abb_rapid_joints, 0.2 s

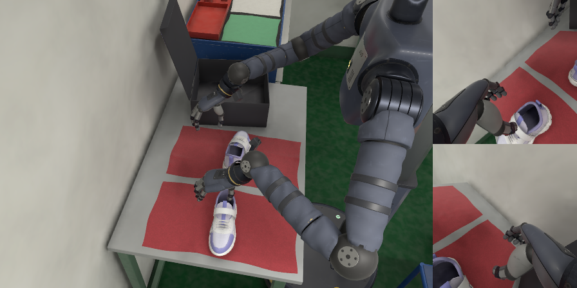R joints 37 23 -57 97 26 -64 40, 538 -20 138, -4 13 -99, 94 34 1, 66, tips 15 9 125, 20 89 126, 4 90 125, -13 90 121, -27 91 108. L joints 4 55 -29 123 24 -64 45, 441 269 147, 0 0 -100, -100 7 0, 65, tips 15 -8 125, 21 -87 126, 4 -91 125, -13 -90 122, -27 -90 109. Torso joints 841. Base. Camera 302 880 1055, 15 -66 -74, -97 -23 0
T_ROB_R: MoveAbsJ [36.6,23.4,-56.8,96.5,26.2,-63.7,40.3], vmax, fine, tool0;
T_ROB_R: g_MoveTo 65.6;
T_ROB_R: Set_thumb [15.2,8.8,124.7];
T_ROB_R: Set_index [20.5,88.7,125.9];
T_ROB_R: Set_middle [4.1,90.2,125.5];
T_ROB_R: Set_ring [-12.7,90.1,121.3];
T_ROB_R: Set_little [-27.3,91.2,108.5];
T_ROB_L: MoveAbsJ [3.9,55.4,-29.0,123.1,23.6,-63.6,44.9], vmax, fine, tool0;
T_ROB_L: g_MoveTo 65.3;
T_ROB_L: Set_thumb [15.0,-8.2,125.0];
T_ROB_L: Set_index [20.8,-86.5,125.6];
T_ROB_L: Set_middle [3.9,-90.5,125.4];
T_ROB_L: Set_ring [-12.9,-89.7,121.6];
T_ROB_L: Set_little [-27.1,-89.9,108.9];
Set_torso [840.6];
Set_base [0.0,0.0,0.0];

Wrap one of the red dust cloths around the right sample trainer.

T_ROB_R: MoveAbsJ [38.9,23.1,-58.0,86.9,28.5,-57.2,33.8], vmax, fine, tool0;
T_ROB_R: g_MoveTo 69.3;
T_ROB_R: Set_thumb [15.2,4.3,124.7];
T_ROB_R: Set_index [21.5,89.4,125.9];
T_ROB_R: Set_middle [4.1,89.5,125.5];
T_ROB_R: Set_ring [-12.8,90.5,121.3];
T_ROB_R: Set_little [-27.4,92.1,108.0];
T_ROB_L: MoveAbsJ [13.8,48.7,-34.4,117.4,26.8,-64.7,36.1], vmax, fine, tool0;
T_ROB_L: g_MoveTo 50.9;
T_ROB_L: Set_thumb [15.4,-13.7,124.6];
T_ROB_L: Set_index [20.8,-84.3,125.7];
T_ROB_L: Set_middle [3.9,-86.7,125.5];
T_ROB_L: Set_ring [-12.9,-89.5,121.6];
T_ROB_L: Set_little [-27.6,-91.9,108.1];
Set_base [0.1,0.0,0.0];
